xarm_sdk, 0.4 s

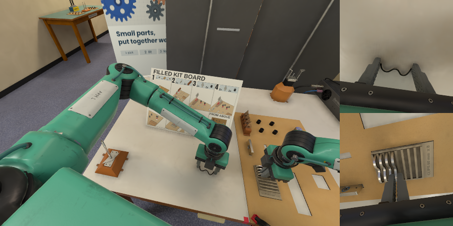R 509 -197 817, 7 2 -100, -97 -23 -7, 4. L 451 10 792, 0 0 -100, 3 -100 0, 62. Base. Camera 130 33 1385, 65 30 -70, 42 -91 0
right.set_servo_cartesian([508.9, -197.0, 816.8, -176.1, 0.1, -76.8])
right.set_gripper_position(32)
left.set_servo_cartesian([450.6, 10.1, 792.0, -180.0, -0.2, 1.6])
left.set_gripper_position(482)
base.move(0.0, 0.0, 0.0)

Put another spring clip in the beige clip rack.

right.set_servo_cartesian([508.9, -196.9, 823.8, -175.7, 0.2, -76.8])
right.set_gripper_position(148)
left.set_servo_cartesian([451.0, 9.4, 821.6, -180.5, -0.1, 2.6])
left.set_gripper_position(452)
base.move(-0.1, 0.0, 0.0)
